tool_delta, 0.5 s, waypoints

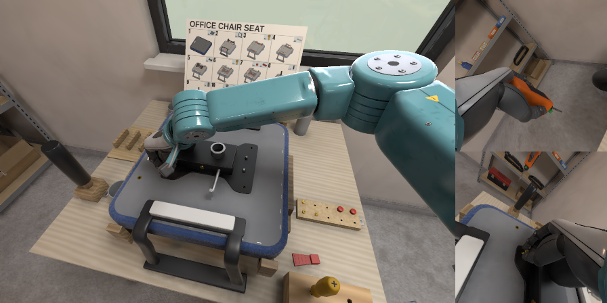R -152 401 304, 0 100 0, -85 0 53, 2, tips 14 38 124, 24 56 126, 6 53 126. L -664 346 341, -5 100 -3, 83 2 -56, 35, tips 22 -21 124, 23 -72 126, 7 -69 125. Base. Camera 646, 0 75 67, 100 0 0

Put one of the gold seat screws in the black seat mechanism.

R500500506500500500498t500504499i499498499m500499500 L500500499500500500485t500458483i498524493m499518492
